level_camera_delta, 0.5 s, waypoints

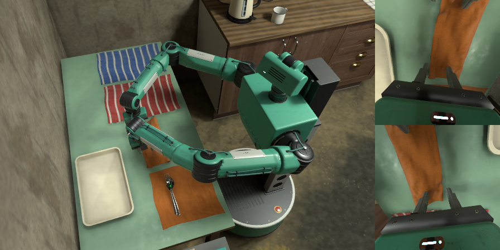R -215 1279 938, 12 99 1, -95 12 -28, 47. L -172 1277 803, 10 99 8, 95 -12 28, 46. Base. Camera 2139, 2 80 60, 100 -2 0

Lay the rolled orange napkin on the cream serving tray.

R543493514497500508518 L543493514498500508519 B500500500
